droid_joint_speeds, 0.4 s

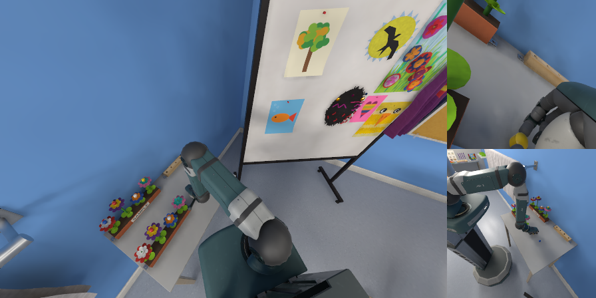R joints -24 73 110 -49 1, 507 213 10, 13 7 -99, 91 38 14, 5, tips 18 32 106, 18 60 107, 7 43 71. Torso joints 811. Base. Camera 15 148 962, 64 -21 -74, -32 -95 0

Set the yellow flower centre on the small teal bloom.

[-0.05, -0.57, 0.61, -0.04, 0.00, 1.00, -0.001, 0.002, -0.001, 0.000, -0.003, -0.001, 0.000, 0.000, -0.007, 0.000, 0.000, 0.000, 0.000]
